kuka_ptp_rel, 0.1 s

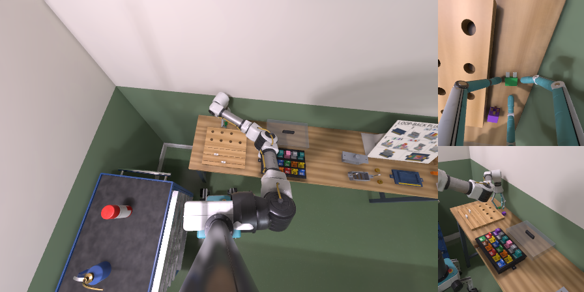R joints 60 12 -74 69 53 -95 79, 649 -77 9, 1 -17 -98, 90 -43 8, 49, tips 0 -32 199, 28 16 199, -25 14 199. Torso joints 470. Base. Camera 35 -6 1113, 36 0 -93, -1 -100 0

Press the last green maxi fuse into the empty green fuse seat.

PTP_REL {A1 0.01, A2 0.02, A3 0.02, A4 0.05, A5 0.00, A6 -0.02, A7 0.01}
GRIP(19.6)
SET_thumb({thumb_x 0.0, thumb_y 7.0, thumb_z -1.0})
SET_index({index_x -7.8, index_y -4.9, index_z -2.0})
SET_middle({middle_x 7.8, middle_y -4.3, middle_z -2.0})
